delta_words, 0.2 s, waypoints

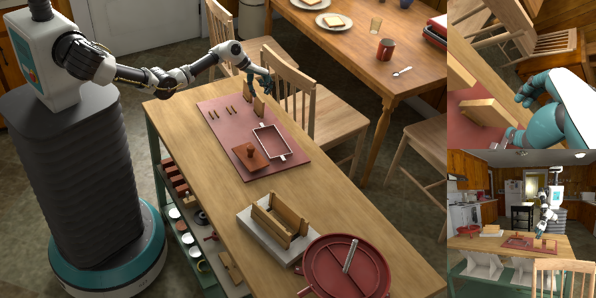R 156 1123 1498, 16 91 -38, 92 0 40, 37, tips 15 21 124, 23 73 125, 6 73 126, -10 40 66, -22 39 60. Base. Camera 1244, 0 69 72, 100 -1 0

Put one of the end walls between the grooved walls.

R down 10 close 10t500505500i500495500m500494500r500500500l500500500 B500500500
